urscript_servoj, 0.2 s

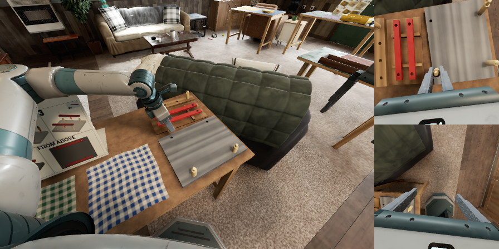R joints 108 71 -86 113 -76 107 -81, 489 -432 1077, 0 0 -100, -82 -57 0, 128. L joints 90 48 -94 127 79 -73 30, 528 154 902, 17 -22 -96, -77 -63 0, 20. Torso joints 660. Base. Head 9 48. Camera 132 11 1384, 66 11 -75, 16 -99 0
servoj([1.8898, 1.2324, -1.5032, 1.9678, -1.3267, 1.8625, -1.4067]) # right
rq_move(0) # right
servoj([1.5664, 0.8324, -1.6374, 2.2082, 1.3872, -1.2666, 0.5165]) # left
rq_move(214) # left
set_torso([0.660])
set_base([0.000, 0.000, 0.0000])
set_head([0.1595, 0.8382])

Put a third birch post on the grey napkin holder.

servoj([1.5045, 0.8273, -1.6631, 2.1996, 1.3075, -1.2338, 0.5243]) # left
rq_move(253) # left
set_base([0.000, 0.000, -0.0002])
set_head([0.1606, 0.8371])
